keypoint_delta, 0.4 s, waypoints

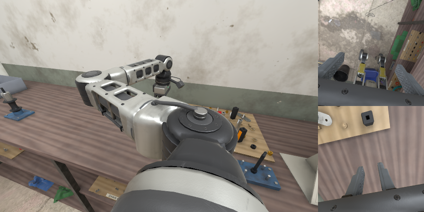R 18 334 543, 0 100 0, -32 0 -95, 29. L -426 97 -83, 0 100 0, 27 0 96, 110. Base. Head -74 32. Camera 455, 0 52 85, 100 0 0

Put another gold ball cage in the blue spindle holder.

R649496458502500499500500500 L500500500 E501500
